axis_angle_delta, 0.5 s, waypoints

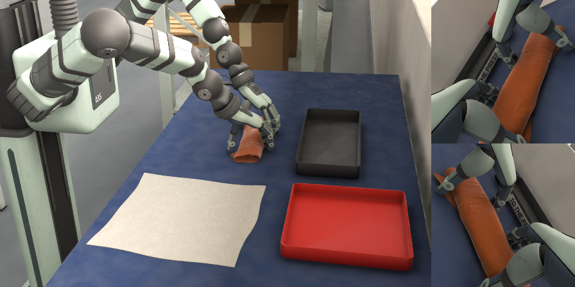R 520 -54 13, -2 5 -100, 90 43 0, 80, tips 12 -7 104, 17 86 105, 4 85 106, -10 86 102. L 521 49 13, -2 -5 -100, -92 40 0, 79, tips 12 7 104, 17 -85 105, 3 -85 106, -11 -86 102. Base. Camera 752 -1247 606, -23 87 -43, 97 24 -4

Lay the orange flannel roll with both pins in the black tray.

right position: -0.1 0.0 -0.5; rotation: -0.44 0.88 0.17 0.1; gripper: 8.0; thumb: 0.0 0.0 0.0; index: 0.0 0.0 0.1; middle: 0.0 0.1 0.0; ring: 0.0 0.0 0.0
left position: 0.0 -0.1 -0.5; rotation: 0.07 0.08 -0.99 0.9; thumb: 0.0 0.0 0.0; index: 0.0 0.0 0.0; middle: 0.1 -0.1 -0.1; ring: 0.0 0.0 0.0
base: 0.0 0.0 0.0
